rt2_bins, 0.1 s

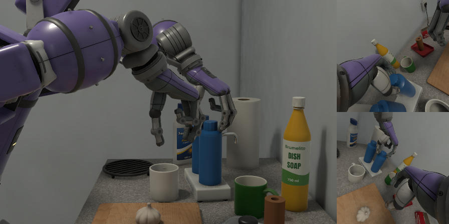R 424 -263 192, 0 0 -100, 88 47 0, 50, tips 15 14 124, 24 79 125, 6 79 125, -10 40 66. L 524 -86 179, -1 0 -100, -88 48 1, 38, tips 15 -20 125, 24 -74 126, 7 -74 125, -10 -40 65. Base. Camera 365 -1027 371, 6 98 -17, 100 -6 -1

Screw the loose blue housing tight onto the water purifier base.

0 128 128 128 128 128 128 122 128 128 128 128 128 128 128 128 128 128 128 128 128 128 128 129 128 169 154 128 128 128 128 128 128 128 128 128 128 128 128 128 128 128
